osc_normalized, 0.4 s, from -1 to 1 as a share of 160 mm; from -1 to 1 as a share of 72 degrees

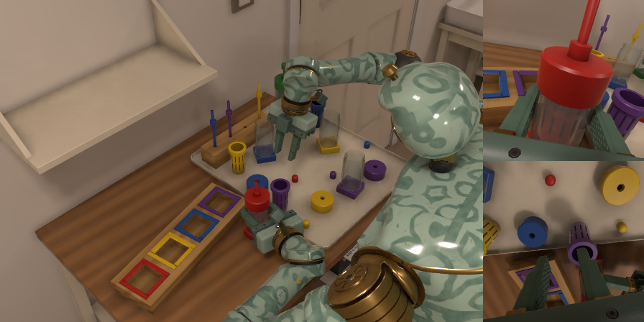R 497 -141 158, 7 18 -98, -100 4 -6, 32. L 480 4 84, 92 -38 -13, -38 -92 0, 54. Base. Camera -66 707 1017, 48 -58 -66, -79 -61 -4

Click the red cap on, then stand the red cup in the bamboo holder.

[0.050, -0.324, -0.402, -0.104, 0.025, 0.143, 0.41, 0.000, 0.000, 0.000, 0.000, 0.000, 0.000, 0.21, 0.000, 0.000, 0.000]
